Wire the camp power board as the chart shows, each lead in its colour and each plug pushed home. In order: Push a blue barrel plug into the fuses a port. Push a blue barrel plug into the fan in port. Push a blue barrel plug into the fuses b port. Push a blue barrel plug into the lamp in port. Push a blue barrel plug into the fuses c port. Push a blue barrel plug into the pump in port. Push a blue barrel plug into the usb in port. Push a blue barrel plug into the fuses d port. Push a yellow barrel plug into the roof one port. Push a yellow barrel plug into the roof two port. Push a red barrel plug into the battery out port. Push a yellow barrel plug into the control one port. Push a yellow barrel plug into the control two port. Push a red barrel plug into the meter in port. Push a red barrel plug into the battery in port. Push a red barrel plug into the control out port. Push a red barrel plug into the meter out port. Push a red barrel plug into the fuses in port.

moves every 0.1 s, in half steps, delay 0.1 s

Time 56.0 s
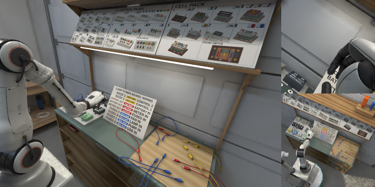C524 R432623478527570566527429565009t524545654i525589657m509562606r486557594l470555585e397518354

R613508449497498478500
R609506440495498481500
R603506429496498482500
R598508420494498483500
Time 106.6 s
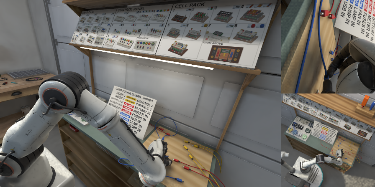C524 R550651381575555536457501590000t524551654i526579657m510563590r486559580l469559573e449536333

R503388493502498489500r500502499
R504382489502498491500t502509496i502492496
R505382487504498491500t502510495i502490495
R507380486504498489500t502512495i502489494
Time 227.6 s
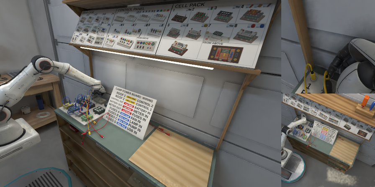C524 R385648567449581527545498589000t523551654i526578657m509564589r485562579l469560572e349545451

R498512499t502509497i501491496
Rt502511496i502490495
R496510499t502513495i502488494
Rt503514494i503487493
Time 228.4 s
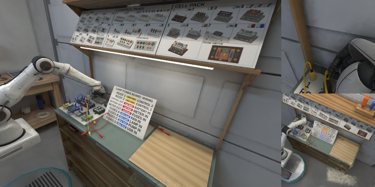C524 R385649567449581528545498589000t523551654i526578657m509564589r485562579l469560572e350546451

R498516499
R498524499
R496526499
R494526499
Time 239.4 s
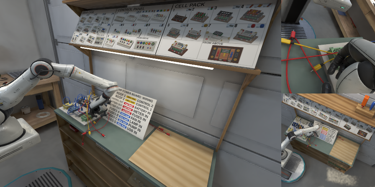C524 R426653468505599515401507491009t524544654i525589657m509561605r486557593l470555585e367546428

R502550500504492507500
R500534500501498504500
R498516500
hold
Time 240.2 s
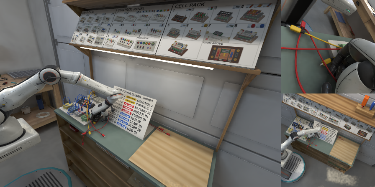C524 R427663468498598517401501485009t524544654i525588656m509561605r486557593l470555585e374555430

Rt500504500
Rt500504500i501495500
Rt500503500i501495500
Rt500503500i501495500
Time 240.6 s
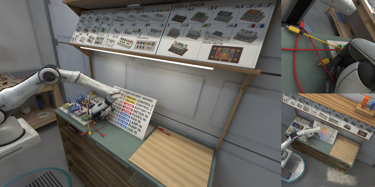C524 R427662468499598517401501486002t524549655i526583657m509561605r486557593l470555585e373554430

Rt500503500i500495500
Rt500503500i500495500
Rt500504500i500495500
Rt500504500i501495499
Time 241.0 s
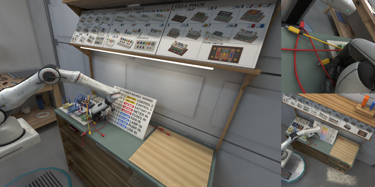C524 R427662468499598517401501486000t524553655i526578657m509561605r486557593l470555585e373554430

Rt500504500i501494499
Rt500505500
Rt500501499i500499499
Rt501505497i501495497m500501499r500500499l500500499
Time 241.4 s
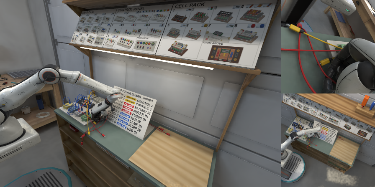C524 R427662468499598517401501486000t524555656i527575658m509561605r486557593l470555585e373554430

R496498499t502509495i502491494m500500496r500500496l501500496
Rt502512494i502488493m500500495
Rm500500495r500500496l501501496
Rm500500495r500500496l501501496
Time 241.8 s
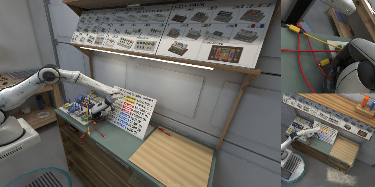C524 R426662468499598517401501486000t525556654i527574656m509562601r486557590l470555581e373554429

Rm500500496r500501496
Rm500500496r500501496l500501497
Rm500500496r500501496l500501497
Rm500500496r500501496l500501497
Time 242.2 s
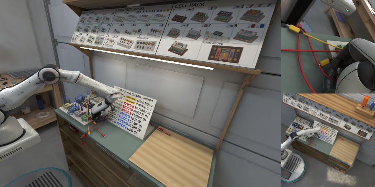C524 R426662468499598517401501486000t525556654i527574656m509562595r486558585l470557577e373554429

Rm500500496r499501496l500501497
Rm500501497r499501497
Rm500501497r499502498l500501498
Rm500502498l500501499
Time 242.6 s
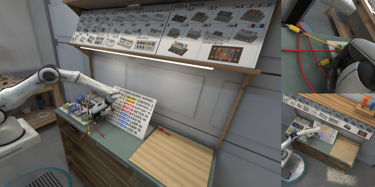C524 R426662468499598517401501486000t525556654i527574656m509563590r486559580l469558573e373554429

Rr500502499
R498488499
R500472498501502498500
R501452498502502493500
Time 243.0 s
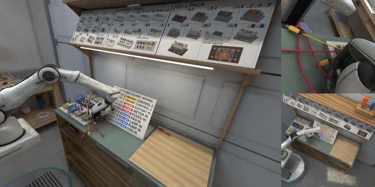C524 R426660468499598517401502486000t525556654i527574656m509564589r486561579l469559572e373554429

R501436498504500491500
R502424501504500489500
R504416507505498488500
R503416512507496488500
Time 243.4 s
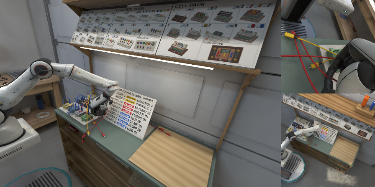C524 R428645469507598521401510487000t525556654i527574656m509564589r486561579l469559572e367545427

R503418514507498488500
R501416514507498488500t501510496
R500416510507498488500
R499414504509498487500
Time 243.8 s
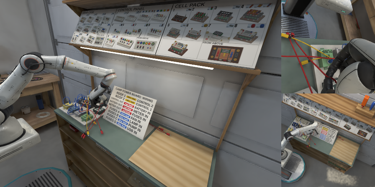C524 R429627472516595527403520485000t525556654i527574656m509564589r486561579l469559572e359537424

R500414500509498487500
R500416498507498488500
R497416497507498488500
R492416492507500488500
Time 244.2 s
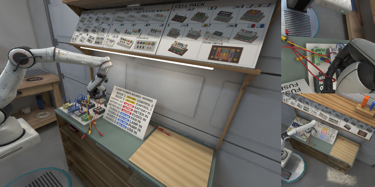C524 R430608473525591533406531486000t524556654i527574656m509564589r486561579l469559572e351531420

R486416485507500488500
R479418480507500488500
R474422477508500490500
R473424474508500490500
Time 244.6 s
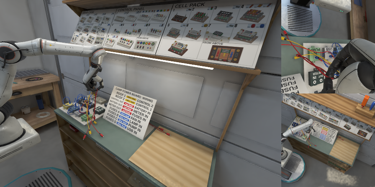C524 R427590470533586538409540488000t524556654i527574656m509564589r486561579l469559572e341524415

R473424472506502490500
R480422476505502488500
R490420482507500486500
R501420487506500484500
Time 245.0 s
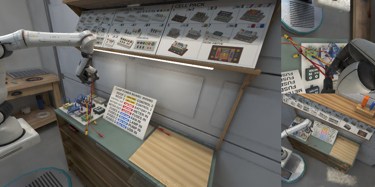C524 R423573464541581542413549491000t524556654i527574656m509564589r486561579l469559572e329519409

R513418493506500484500
R518426500506500484500
R523436503507500486500
R521446503505498486500
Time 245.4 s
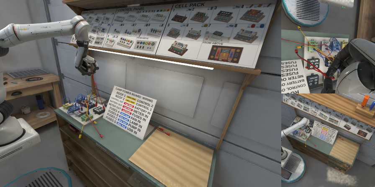C524 R426555464550573547420559494000t525556654i527574656m509564589r486561579l469559572e326518408

R517460502504498489500
R511474502502500493500
R504488501
R500496500501500498500
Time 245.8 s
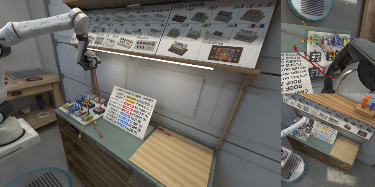C524 R429548464554569549423564495000t525556654i527574656m509564589r486561579l469559572e328519408

hold
hold
hold
hold
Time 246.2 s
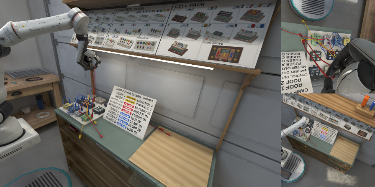C524 R429547464555568549424565495000t525556654i527574656m509564589r486561579l469559572e327519408

hold
hold
hold
hold
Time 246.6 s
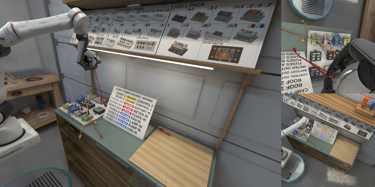C524 R429548464555568549424565495000t525556654i527574656m509564589r486561579l469559572e327519408

hold
hold
hold
hold
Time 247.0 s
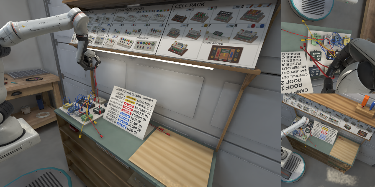C524 R429548464555568549424565495000t525556654i527574656m509564589r486561579l469559572e327519408

hold
hold
hold
hold
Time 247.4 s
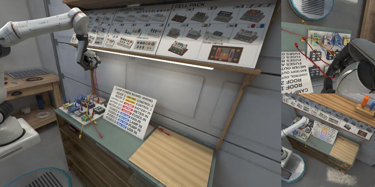C524 R429548464555568549424565495000t525556654i527574656m509564589r486561579l469559572e327519408

hold
hold
hold
hold
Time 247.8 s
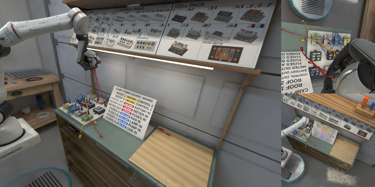C524 R429548465555568549424565495000t525556654i527574656m509564589r486561579l469559572e327519408

hold
hold
hold
hold
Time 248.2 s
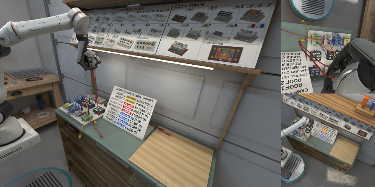C524 R429548464555568549424565495000t525556654i527574656m509564589r486561579l469559572e327519408

hold
hold
hold
hold
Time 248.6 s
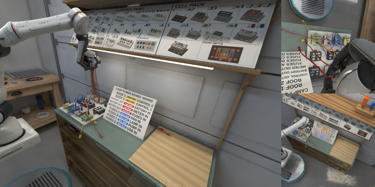C524 R429548464555568549424565495000t525556654i527574656m509564589r486561579l469559572e327519408

hold
hold
hold
hold
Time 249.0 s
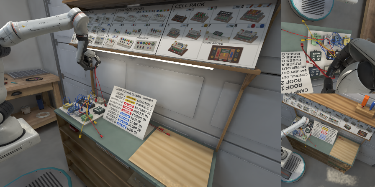C524 R429548464555568549424565495000t525556654i527574656m509564589r486561579l469559572e327519408

hold
hold
hold
hold
